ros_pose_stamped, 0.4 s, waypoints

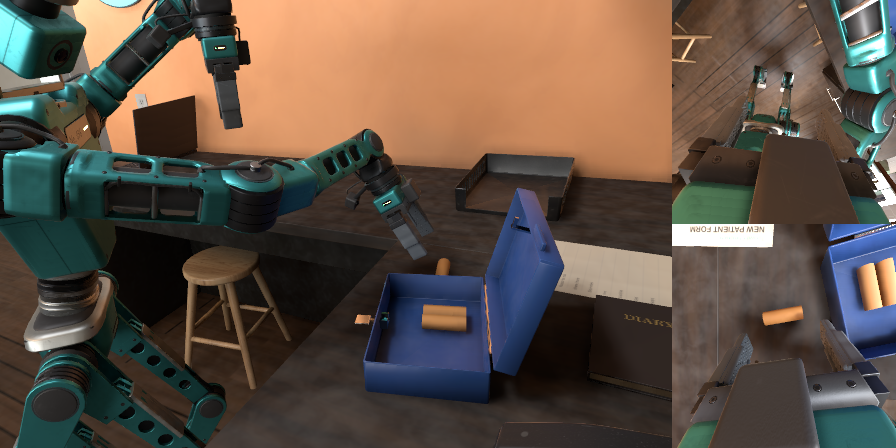R 662 -102 82, 42 -27 -86, -55 -83 0, 94. L 343 -52 355, 0 0 -100, 0 -100 0, 94. Camera 303 -873 484, 22 89 -39, 96 -27 -8
right_pose: {position: {x: 0.6624, y: -0.1020, z: 0.0816}, orientation: {x: 0.924, y: -0.278, z: 0.251, w: 0.073}}
right_gripper: {position: 0.0940}
left_pose: {position: {x: 0.3432, y: -0.0515, z: 0.3552}, orientation: {x: 1.000, y: 0.001, z: 0.000, w: 0.001}}
left_gripper: {position: 0.0940}

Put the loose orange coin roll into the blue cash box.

right_pose: {position: {x: 0.6916, y: -0.1191, z: 0.0214}, orientation: {x: 0.924, y: -0.278, z: 0.250, w: 0.073}}
left_pose: {position: {x: 0.3432, y: -0.0517, z: 0.3552}, orientation: {x: 1.000, y: 0.001, z: 0.000, w: 0.000}}
